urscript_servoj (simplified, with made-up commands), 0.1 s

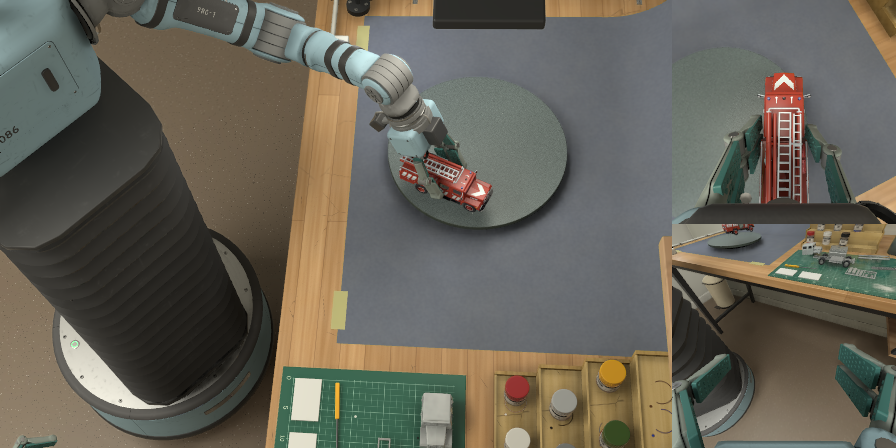R joints 18 39 61 91 -85 91, 418 -311 829, 28 76 -59, 92 -38 -5, 120. L joints 22 40 84 33 -83 13, 477 459 861, 41 12 -91, 29 -96 1, 54. Torso joints 349. Camera 1015 -141 2210, -39 27 -88, 69 72 -9
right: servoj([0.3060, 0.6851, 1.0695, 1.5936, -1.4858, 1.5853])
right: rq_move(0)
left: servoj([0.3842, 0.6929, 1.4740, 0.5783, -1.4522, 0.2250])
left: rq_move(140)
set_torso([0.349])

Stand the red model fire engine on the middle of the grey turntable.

left: servoj([0.3919, 0.7153, 1.4359, 0.5408, -1.4513, 0.3323])
left: rq_move(161)
